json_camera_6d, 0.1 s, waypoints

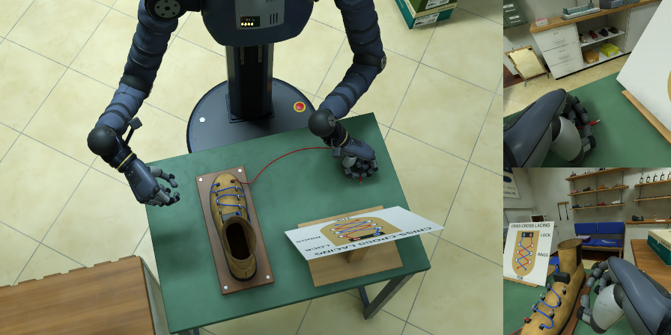R -182 60 1535, 74 29 61, 23 74 -63, 6, tips 18 32 107, 18 62 108, 7 43 74, -10 40 66, -21 39 59. L 302 29 1724, 7 77 64, -99 14 -6, 0, tips 18 -37 107, 19 -54 109, 6 -43 74, -10 -40 66, -21 -39 60. Base. Camera 1589, -1 -40 -92
{"right": {"position": [-0.182, 0.060, 1.535], "rotation": [0.634, -0.603, -0.484, 0.228, 0.744, -0.627], "gripper": 0.006, "thumb": [0.018, 0.032, 0.107], "index": [0.018, 0.062, 0.108], "middle": [0.007, 0.043, 0.074], "ring": [-0.010, 0.040, 0.066], "little": [-0.021, 0.039, 0.059]}, "left": {"position": [0.302, 0.029, 1.724], "rotation": [0.131, 0.625, -0.769, -0.989, 0.139, -0.056], "gripper": 0.000, "thumb": [0.018, -0.037, 0.107], "index": [0.019, -0.054, 0.109], "middle": [0.006, -0.043, 0.074], "ring": [-0.010, -0.040, 0.066], "little": [-0.021, -0.039, 0.060]}, "base": [0.000, 0.000, 0.000]}

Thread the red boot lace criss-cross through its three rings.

{"right": {"position": [-0.182, 0.060, 1.534], "rotation": [0.643, -0.602, -0.473, 0.230, 0.741, -0.631], "gripper": 0.006, "thumb": [0.018, 0.032, 0.107], "index": [0.018, 0.062, 0.108], "middle": [0.006, 0.044, 0.075], "ring": [-0.010, 0.040, 0.066], "little": [-0.021, 0.039, 0.059]}, "left": {"position": [0.303, 0.029, 1.725], "rotation": [0.131, 0.625, -0.769, -0.989, 0.138, -0.055], "gripper": 0.000, "thumb": [0.018, -0.037, 0.105], "index": [0.019, -0.052, 0.107], "middle": [0.007, -0.043, 0.074], "ring": [-0.010, -0.040, 0.066], "little": [-0.021, -0.039, 0.060]}, "base": [0.000, 0.000, 0.001]}
